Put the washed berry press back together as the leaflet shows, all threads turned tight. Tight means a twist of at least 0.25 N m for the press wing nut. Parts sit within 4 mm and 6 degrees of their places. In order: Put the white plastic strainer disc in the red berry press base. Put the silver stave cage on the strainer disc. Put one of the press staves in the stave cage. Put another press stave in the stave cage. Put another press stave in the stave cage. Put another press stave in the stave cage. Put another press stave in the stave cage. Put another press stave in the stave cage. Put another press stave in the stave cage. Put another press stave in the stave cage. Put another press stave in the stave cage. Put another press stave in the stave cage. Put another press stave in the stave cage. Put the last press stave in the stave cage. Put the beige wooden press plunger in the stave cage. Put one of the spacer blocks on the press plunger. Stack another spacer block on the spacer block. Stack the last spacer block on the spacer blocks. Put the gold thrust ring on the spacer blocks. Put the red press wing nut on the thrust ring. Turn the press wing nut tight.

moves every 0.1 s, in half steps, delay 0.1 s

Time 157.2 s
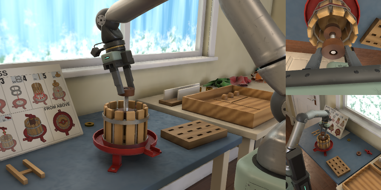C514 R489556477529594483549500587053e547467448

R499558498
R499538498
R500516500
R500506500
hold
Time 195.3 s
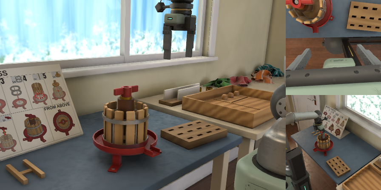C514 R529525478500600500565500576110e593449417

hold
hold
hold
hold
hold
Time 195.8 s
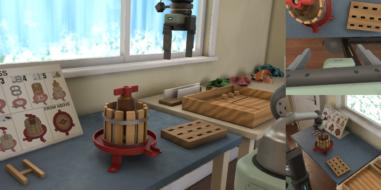C514 R529525478500600500565500576110e593449417

done
